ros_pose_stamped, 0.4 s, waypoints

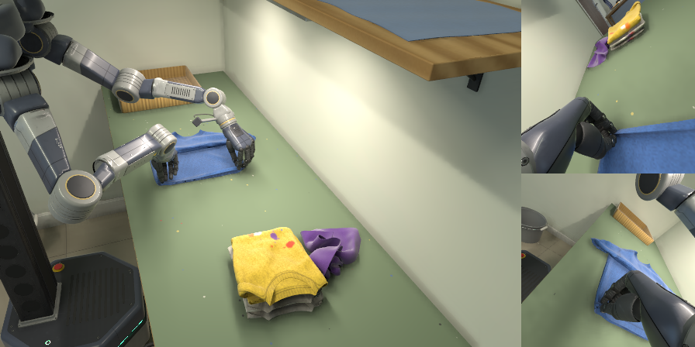R 389 -87 803, 0 3 -100, 5 100 3, 0, tips 16 43 125, 21 56 126, 4 48 126, -13 47 122, -27 49 109. L 647 -81 803, 7 -5 -100, -46 89 -7, 0, tips 15 -35 124, 21 -48 125, 4 -46 124, -12 -47 121, -28 -49 109. Base. Camera 370 -1225 1563, 24 79 -56, 96 -28 1
right_pose: {position: {x: 0.3893, y: -0.0867, z: 0.8026}, orientation: {x: 0.027, y: 1.000, z: 0.015, w: 0.002}}
right_gripper: {position: 0.0000}
right_thumb: {thumb_x: 0.0160, thumb_y: 0.0435, thumb_z: 0.1254}
right_index: {index_x: 0.0213, index_y: 0.0559, index_z: 0.1262}
right_middle: {middle_x: 0.0044, middle_y: 0.0484, middle_z: 0.1264}
right_ring: {ring_x: -0.0130, ring_y: 0.0475, ring_z: 0.1215}
right_little: {little_x: -0.0271, little_y: 0.0488, little_z: 0.1090}
left_pose: {position: {x: 0.6471, y: -0.0815, z: 0.8031}, orientation: {x: -0.237, y: 0.971, z: -0.030, w: 0.027}}
left_gripper: {position: 0.0000}
left_thumb: {thumb_x: 0.0149, thumb_y: -0.0352, thumb_z: 0.1235}
left_index: {index_x: 0.0214, index_y: -0.0478, index_z: 0.1248}
left_middle: {middle_x: 0.0044, middle_y: -0.0462, middle_z: 0.1245}
left_ring: {ring_x: -0.0120, ring_y: -0.0469, ring_z: 0.1214}
left_little: {little_x: -0.0279, little_y: -0.0491, little_z: 0.1092}
base: {forward: 0.0000, left: 0.0000, turn_left: 0.000}

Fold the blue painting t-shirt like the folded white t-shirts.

right_pose: {position: {x: 0.3884, y: -0.0969, z: 0.8166}, orientation: {x: 0.033, y: 0.999, z: 0.024, w: 0.000}}
right_gripper: {position: 0.0003}
right_thumb: {thumb_x: 0.0161, thumb_y: 0.0613, thumb_z: 0.1184}
right_index: {index_x: 0.0203, index_y: 0.0455, index_z: 0.1225}
right_middle: {middle_x: 0.0048, middle_y: 0.0419, middle_z: 0.1230}
right_ring: {ring_x: -0.0130, ring_y: 0.0482, ring_z: 0.1215}
right_little: {little_x: -0.0275, little_y: 0.0495, little_z: 0.1090}
left_pose: {position: {x: 0.6467, y: -0.0897, z: 0.8171}, orientation: {x: -0.247, y: 0.967, z: -0.059, w: 0.036}}
left_thumb: {thumb_x: 0.0169, thumb_y: -0.0482, thumb_z: 0.1195}
left_index: {index_x: 0.0202, index_y: -0.0396, index_z: 0.1217}
left_middle: {middle_x: 0.0045, middle_y: -0.0436, middle_z: 0.1234}
left_ring: {ring_x: -0.0120, ring_y: -0.0468, ring_z: 0.1214}
left_little: {little_x: -0.0278, little_y: -0.0498, little_z: 0.1092}
base: {forward: 0.0001, left: 0.0000, turn_left: 0.000}
